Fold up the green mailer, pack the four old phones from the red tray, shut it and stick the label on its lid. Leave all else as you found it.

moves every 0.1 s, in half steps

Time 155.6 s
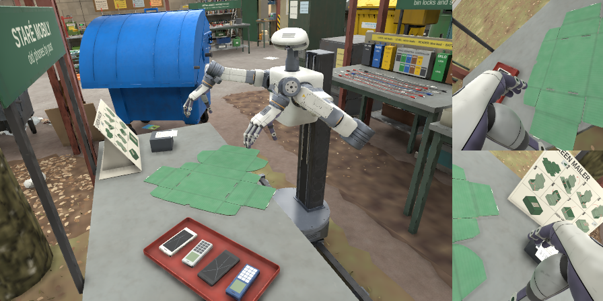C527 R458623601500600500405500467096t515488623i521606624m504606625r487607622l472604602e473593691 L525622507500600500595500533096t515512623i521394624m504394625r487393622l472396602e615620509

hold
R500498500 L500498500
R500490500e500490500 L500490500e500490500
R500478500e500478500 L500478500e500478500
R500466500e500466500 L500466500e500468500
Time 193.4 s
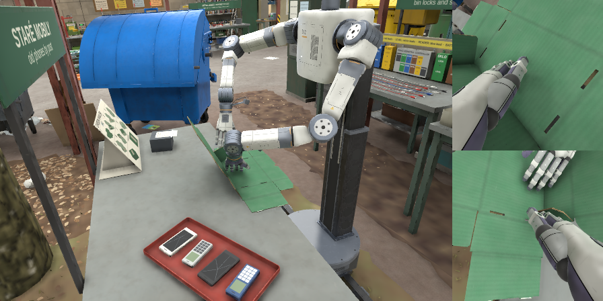C527 R495658593505596527482527405028t555604574i528643598m503652603r482645598l460621588e505558670 L503673518499597477498477403032t556396574i526357597m505342596r482356599l460378587e577607494

R533508439500536500500i500501499 Lm498512513l501500500
R524518434501538498500i499499500 Lm498513514
R517526432500536500500m502501499 Lm498515516r500500499
R505530441500530500500 Lm498516517r501500500l500501500
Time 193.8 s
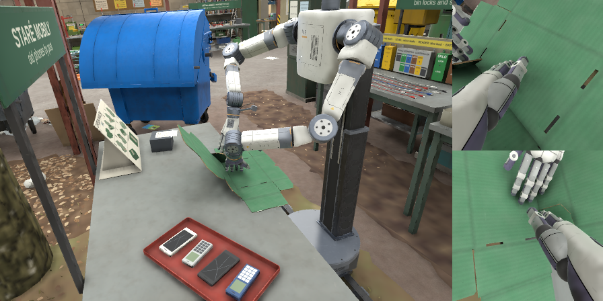C527 R502661579512596525458527413029t555604574i527643597m504652603r482645598l460621588e504568661 L503673518498597477498477403031t556396574i526357597m505343597r482356599l461380589e577607494

R498528455500522500500l500499501 Lm498517517
R496518475500512500500m501501499l500502497 L503514492488498498500m498515516l499497496
R497508491 Lm498515516r500499499
Rm500501499 Lm498516516
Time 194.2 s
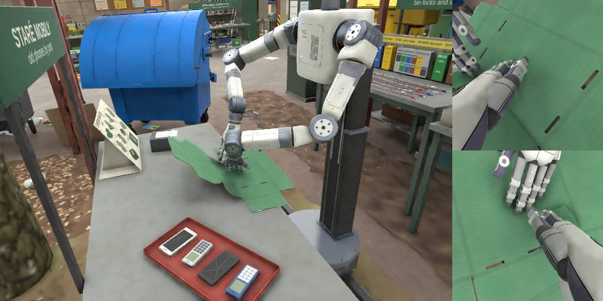C527 R502665573514596523449527418029t555604574i527643596m505653602r482645598l461620589e505573656 L503673519498597477498477403031t556396574i526357597m505343597r483355598l461380589e577607494

Lm498517517r499500500
Lm498518518r499500499
L503516492
R494502500m499501500 Lm498518518r500500499
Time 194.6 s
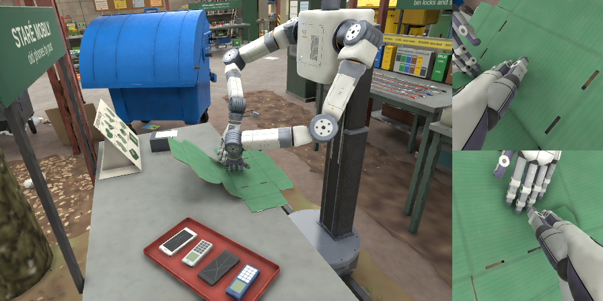C527 R502665573514596523449527418029t555604574i527643596m505654602r482645598l461621588e505573656 L503673519498597477498477403031t556396574i526357597m505344598r482355597l461380588e577607494

R494504500 Lm498519518
Lm498520519r500500501
Rm499500500
Rm499499501 Lm497520519
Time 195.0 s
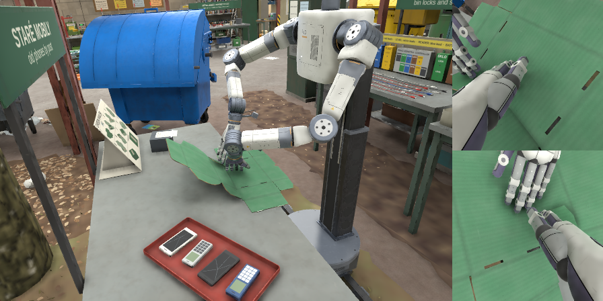C527 R501665573514596523449527418030t555604574i527643596m505654601r482645598l461621588e505573656 L503673519498597478498478403030t556396574i526357597m505344599r482354597l461379588e577607494

Rm498499501 Lm497521520r500500499
Rm498500500 Lm497522520r500501500
R496502499 Lm498522520
Lm498523520
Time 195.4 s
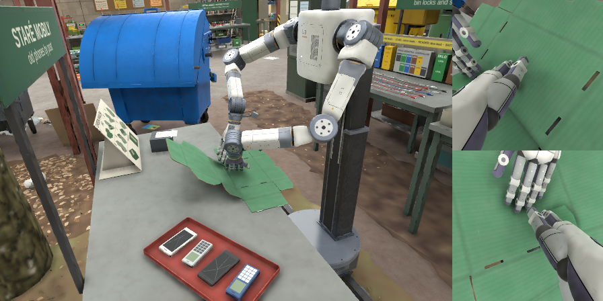C527 R501665573514596523449527418030t555604574i527643596m504654601r482645598l461621588e505573656 L503673519498598478497478403030t556396574i526357597m504345600r482356597l461379588e577607494

hold
Rm500499500 Lm498523520
Lm498523520
R499490515501492498500
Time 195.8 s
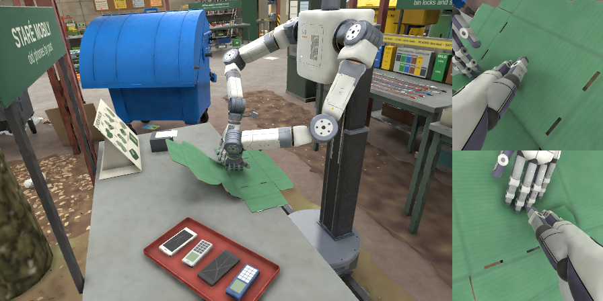C527 R501665574514596523450527418029t555604574i527643596m504653601r482645598l461621588e504573656 L503673519498598478497478402030t556396574i526357597m504345600r482356597l461379588e577607494

R499468546501476498500e496454543 Lm498524521
R494456574500466500500m500499501e500436563
R488460585500466500500m501500500
R502472581501478498500
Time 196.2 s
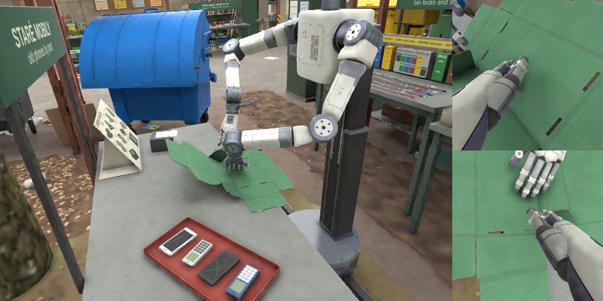C527 R500657587508596526467527410029t555604574i527643596m504653602r482645598l461621588e505562668 L503673519498598478497478402030t556396574i526357597m504346601r482356597l461379588e577608494

R532480574501496498500
R568492555501512498500
R594506534501520498500 Lm497524520
R604514516503522499500e532536525
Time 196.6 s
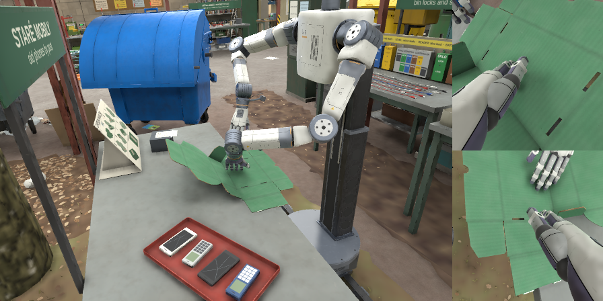C527 R513655599510596525463527411029t555604574i527643596m505653601r482645598l461621588e513562681 L503673519498598478497478402030t556396574i526357597m504346602r482356597l461379588e577608494

R608518511503522499500e530544517
R607518509500524500500e533548513
R609518509500524500500e535552510 Ll500501500
R609518509500524500500e535558501
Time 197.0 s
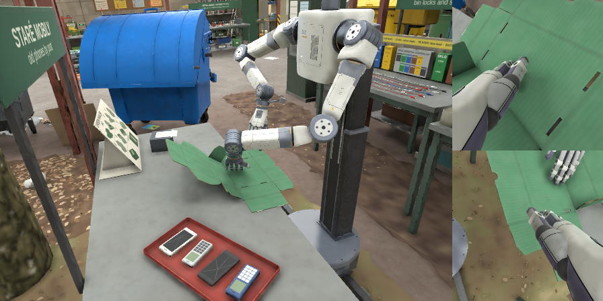C527 R540659602515596523447527420029t555604574i527643596m505653601r482645598l461621588e520572684 L503673519498598478497478402029t556396574i526357597m504346602r482356597l461380589e577607494

R607520509500522500500e539564496 Ll499498497
R600534498500522500500e541572486 Lm498524519l499496495
R586556483497524501500e542584468
R565576469494524504500e544588456
